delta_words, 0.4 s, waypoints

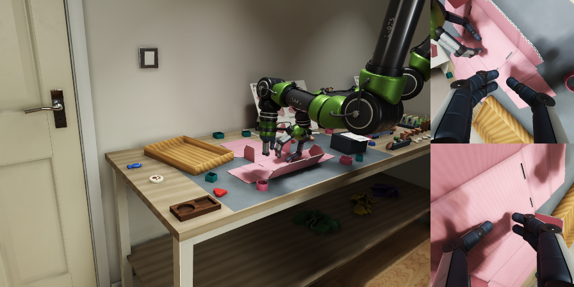R 296 446 1176, -50 86 -10, -84 -51 -17, 33, tips 0 -25 145, 12 25 147, -12 24 147. L 203 370 1045, 16 84 52, -27 54 -80, 13, tips 0 16 145, 12 -14 146, -12 -14 146. Base. Camera 1277, 1 32 95, 100 -3 0

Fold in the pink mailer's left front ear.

R right 2 down 8 near 1 tipaway 0 open 17t500483502i500500500m500500500 L right 67 down 27 near 80 ccw 4 tipright 1 open 1t500500501i500500500m500500500 B500500500
